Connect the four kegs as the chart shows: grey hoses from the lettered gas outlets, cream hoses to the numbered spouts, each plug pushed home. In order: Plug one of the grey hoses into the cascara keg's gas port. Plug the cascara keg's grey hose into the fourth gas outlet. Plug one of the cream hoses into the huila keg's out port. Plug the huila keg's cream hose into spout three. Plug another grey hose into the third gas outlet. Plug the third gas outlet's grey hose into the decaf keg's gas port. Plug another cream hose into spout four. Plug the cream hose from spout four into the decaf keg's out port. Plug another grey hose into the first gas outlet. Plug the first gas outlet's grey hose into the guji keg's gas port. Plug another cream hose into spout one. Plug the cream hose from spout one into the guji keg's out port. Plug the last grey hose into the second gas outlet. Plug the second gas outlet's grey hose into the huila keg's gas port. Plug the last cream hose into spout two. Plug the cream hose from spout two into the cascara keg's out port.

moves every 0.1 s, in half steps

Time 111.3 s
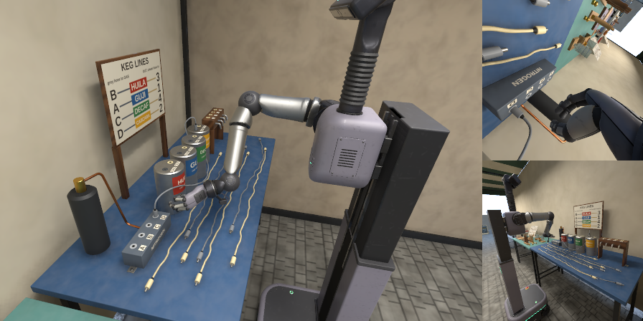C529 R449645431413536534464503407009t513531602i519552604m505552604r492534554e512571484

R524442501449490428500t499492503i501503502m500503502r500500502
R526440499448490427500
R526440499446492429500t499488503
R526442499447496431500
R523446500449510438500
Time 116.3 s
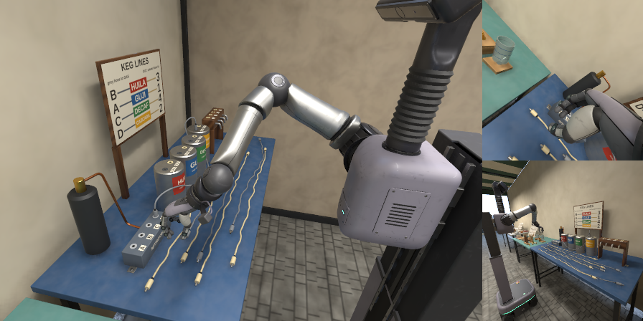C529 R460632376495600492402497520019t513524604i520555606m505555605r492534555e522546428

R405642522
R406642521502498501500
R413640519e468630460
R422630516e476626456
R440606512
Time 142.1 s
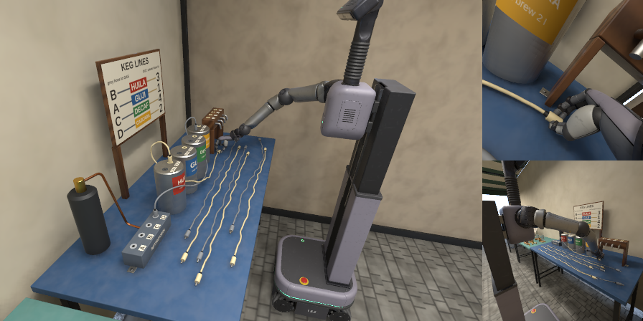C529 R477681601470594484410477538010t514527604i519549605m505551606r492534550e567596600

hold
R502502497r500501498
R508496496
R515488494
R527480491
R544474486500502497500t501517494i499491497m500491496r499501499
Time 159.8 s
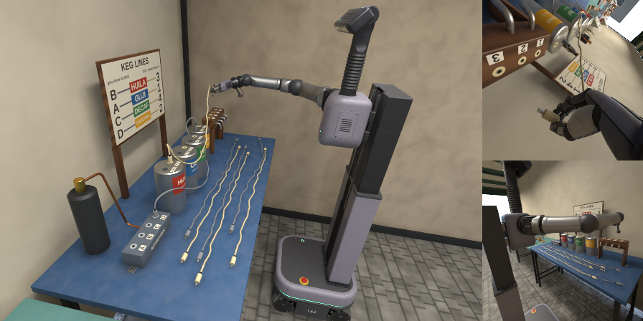C529 R465599631412528539460500409009t511527604i520549606m506548605r491536547e583586615

Re497528498
R501498496e497528498
Re500526497
R501498498e497522498
R501498498e500518497
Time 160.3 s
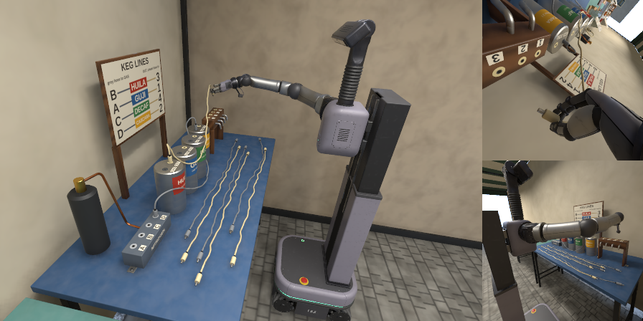C529 R465599631412528539460500409009t511527604i520549606m506548605r491536547e583591615

hold
hold
hold
hold
R502524497494500508500
R505550496488500516500
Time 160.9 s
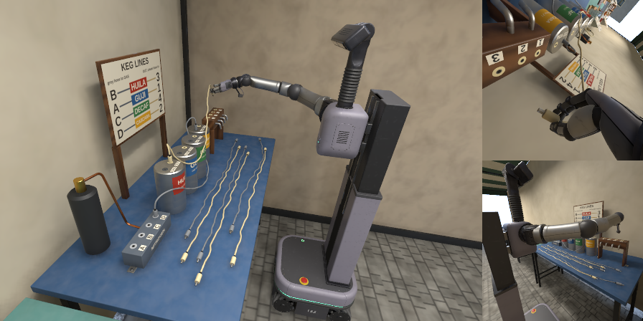C529 R465600631412527539460499409009t511527604i520549606m506548605r491536547e583593615

R508580496479502527500
R512596497477502533500
R512598497476504535500
R513588500478504531500
R510566503484504521500
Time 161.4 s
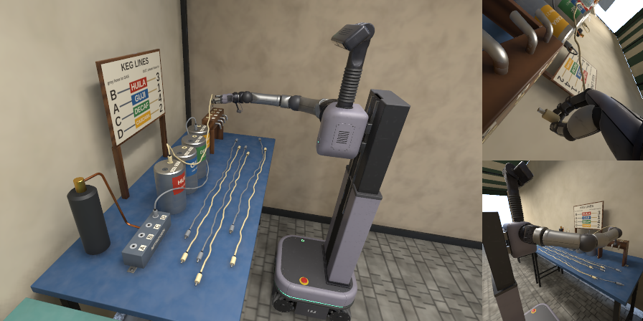C529 R467616630408515536461479410009t511527604i520549606m506548605r491536547e587610615

R508546503
R504528501496502505500
R502518497
R501514496
R501512496
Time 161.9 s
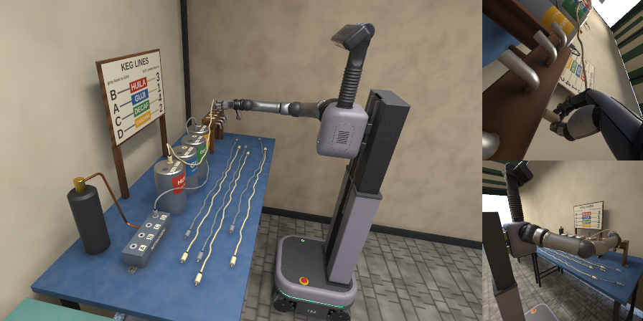C529 R467623631408512537461474412009t511527604i520549606m506548605r491536547e587617614

R501510498
R501510498
hold
hold
hold
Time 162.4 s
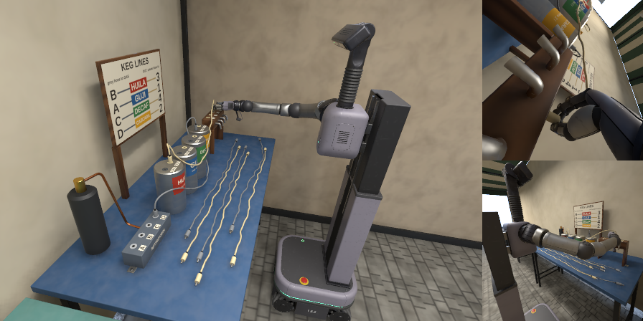C529 R468624630408511537461474412009t509527604i520549606m506548606r491536547e587619613

hold
R499516502504500498500
R499526504507500498500t505519493i498490496m498490495
R500534507508500496500t505520493
R501536508508500496500
R500536507506500495500i498489496
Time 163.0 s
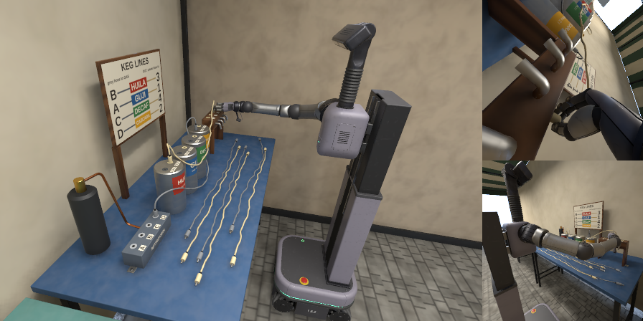C529 R468625631408510537462477411008t508529604i520549606m505549606r491536547e586620612

R498538509506500495500
R498538509505500494500
R497540510
hold
R499538512
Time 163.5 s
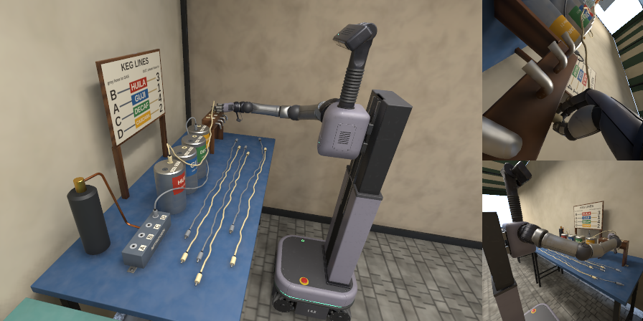C529 R468626631407508537463479410008t507530603i519551606m504551606r491536547e585622611

hold
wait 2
R497538513
R499540514
R496540515
R493538512
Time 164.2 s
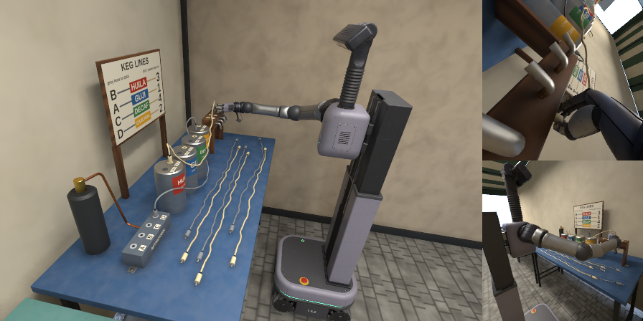C529 R468626631407508536463479410009t506532603i520552607m503553607r491536547e585622611

R490538510
R491536505
R495534504
R500526500
R503526500
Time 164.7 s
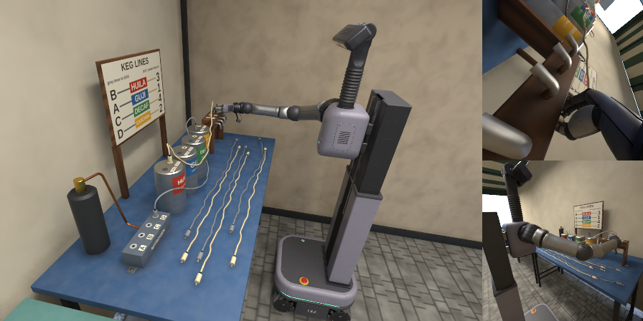C529 R467627631408509537462479410009t507531603i520552607m504553607r491536547e585622611

R506526502
R508526503
R507528508
R504528511
R501528511
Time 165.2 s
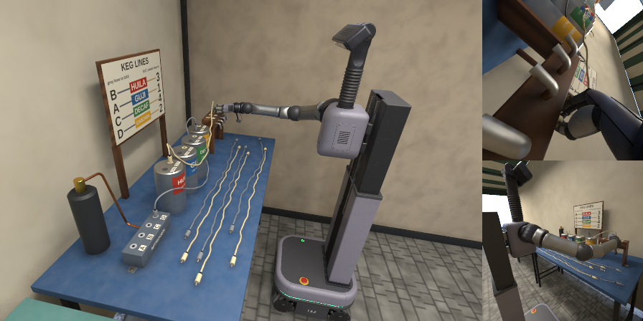C529 R468628631407509537462479410009t507532603i520552607m504553607r491536547e586622611

R500528510
R498528506
R499528504
hold
hold
hold
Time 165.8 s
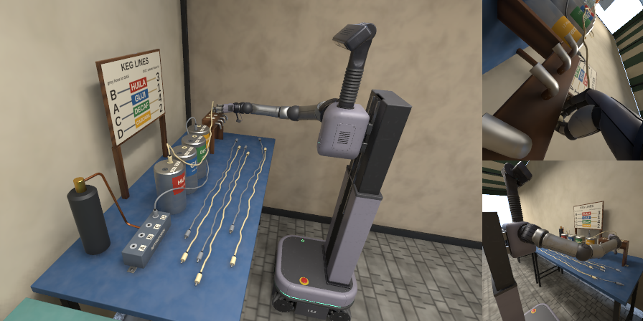C529 R468628631407509537462479410009t507532603i520552607m504553607r491536547e585622611

R498512499498502496500
R499500494492502497500
R498492493491502498500
R499490494490500500500t505512496i499489497m501489496
R499492494494500501500t501505499i499497499m500497499
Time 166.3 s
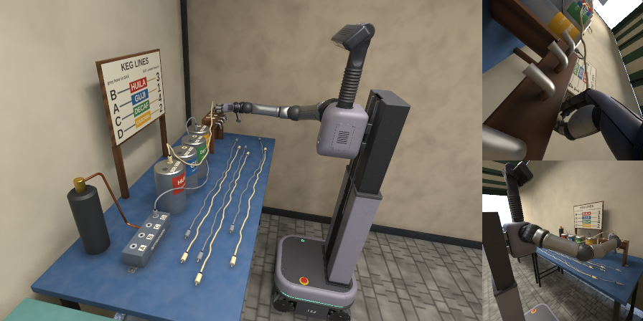C529 R468627631408511537461475411009t508530604i521551607m505551607r491536547e586622612

Rt499500500i499502500m499502500
R501494496t499499500i499503500m499504500
Rt499498499i499504500m499505500
Rt499497499i500505500m499505500
Rt502492500i500506499m500505499r500499504
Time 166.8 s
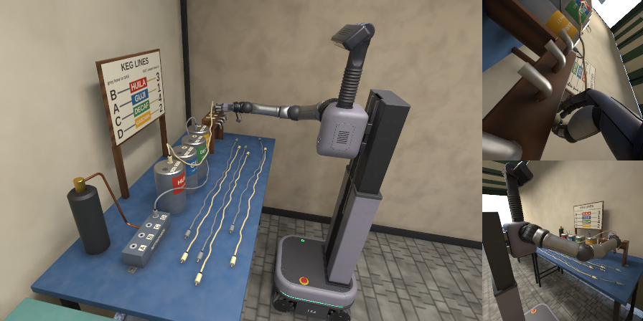C529 R467626631408511537461474412018t507526603i519556607m503557607r491536547e586622612

Rt504493501i500504499m501502499r500498505
Rt505496501i500501499m502500499r500498506
Rr500499504
R502498497r500500503
R512498494
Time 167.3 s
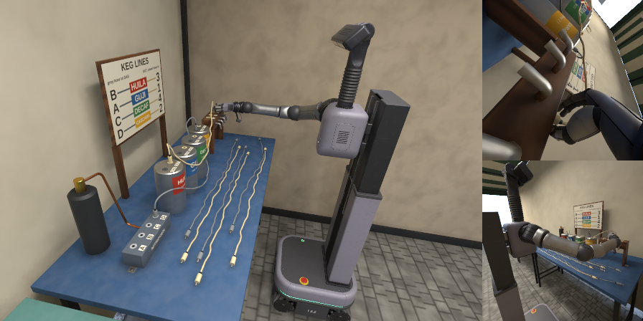C529 R467626631408511537461474412025t512521604i519558605m505558606r491534554e586622612

R523496490
R539488485
R554476479
R568454474
R576436470500500500500
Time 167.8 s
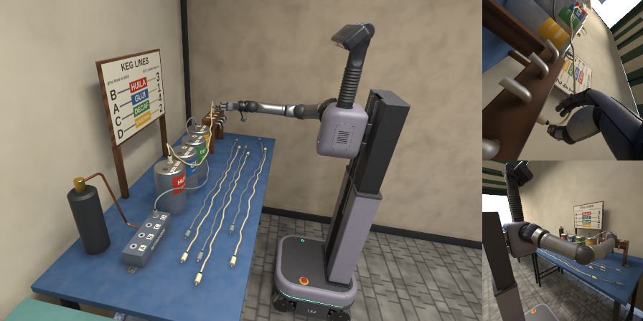C529 R476622628408511537461474412025t512521604i519558605m505558606r491534555e596621615

R569432472
R558440474
R536460482
hold
hold
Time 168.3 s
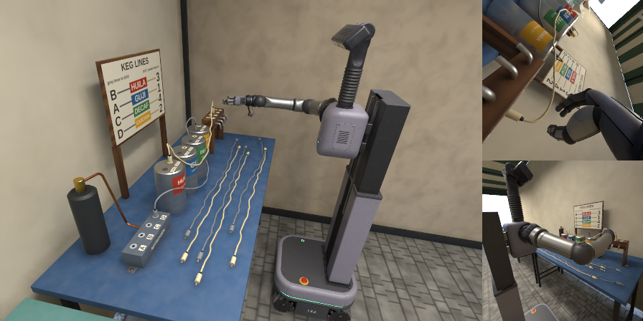C529 R485613624408511537461474412025t512521604i519558605m505558606r491534555e607614620

R502496497
hold
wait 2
R500500497e500502497
Re500496497
Re498488496
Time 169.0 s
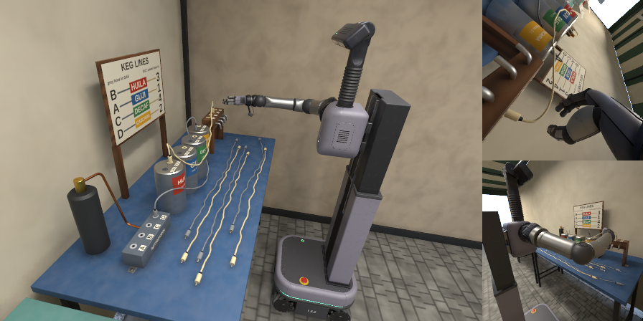C529 R485613624408511537461474412025t512521604i519558605m505558606r491534555e607613619

R500498497e498482496
hold
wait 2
R500498500
hold
hold
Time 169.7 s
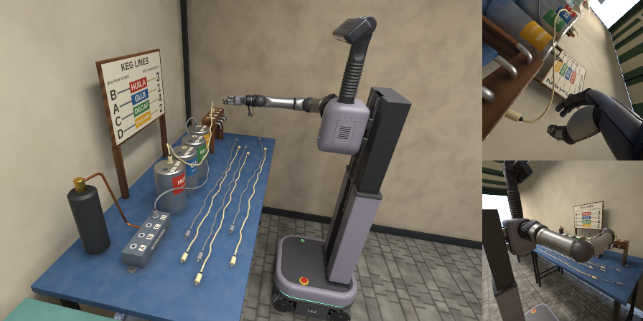C529 R485613624408511537461474412025t512521604i519558605m505558606r491534555e607611619

hold
R501496486495500491500i500499500m500499499
R503496477489500484500t501505499i500497500m500496499
R504494465484500475500t501502500m500497500
R506496459481500473500t501506499i500497499m500497499
R507496458479500469500t500500501i500499500m500499500
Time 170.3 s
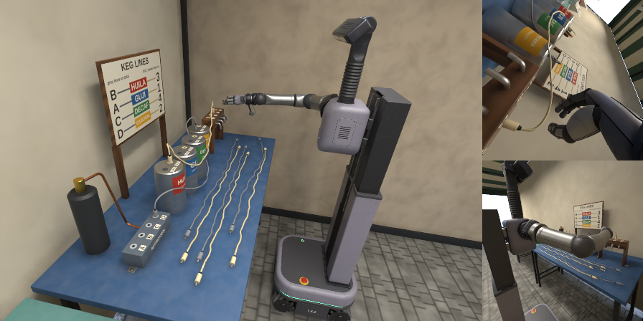C529 R485613619409523536459472414018t513524604i519555605m505555605r491534555e607605620

R507498458479500469500
R508496460479502469500m500501501
R508498460477502467500t500499500
R508496460476502469500
R506496459477502467500
